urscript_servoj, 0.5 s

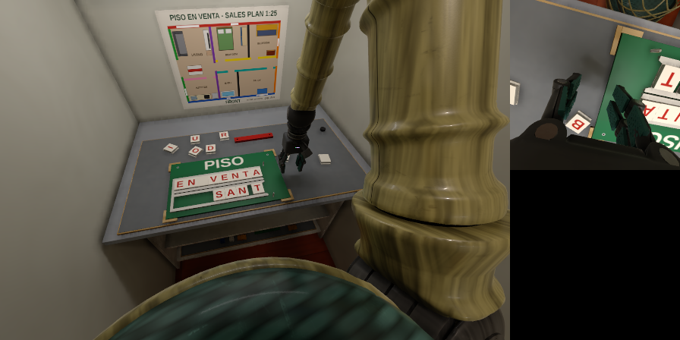R joints 146 8 -17 128 10 -18 -11, 548 -388 79, 0 0 -100, 30 95 0, 57. Torso joints 631. Head -25 48. Camera 122 -33 647, 61 -28 -74, -42 -91 0
servoj([2.5523, 0.1445, -0.3044, 2.2277, 0.1772, -0.3187, -0.1969])
rq_move(126)
set_torso([0.631])
set_head([-0.4360, 0.8386])

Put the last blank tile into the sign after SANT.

servoj([2.5126, 0.3158, -0.4790, 2.0445, 0.1217, -0.4097, -0.2949])
